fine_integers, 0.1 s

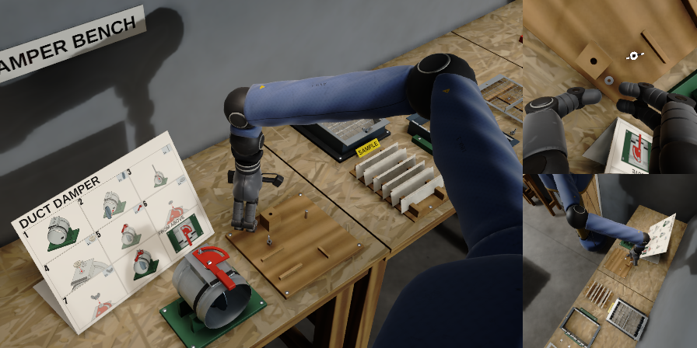R 794 -621 954, -1 0 -100, -44 90 0, 24, tips 0 -24 158, 15 22 160, -15 22 160. Base. Camera 135 191 2086, 44 -58 -68, -79 -61 0
79355,-62093,95396,7029,-30484,31,2370,0,-2412,15844,1517,2247,15979,-1517,2169,16025,0,0,0

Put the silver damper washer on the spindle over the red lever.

79300,-62289,93576,7044,-30558,-41,1960,0,-2094,15740,1517,2104,15926,-1517,1935,15914,3,-4,-2
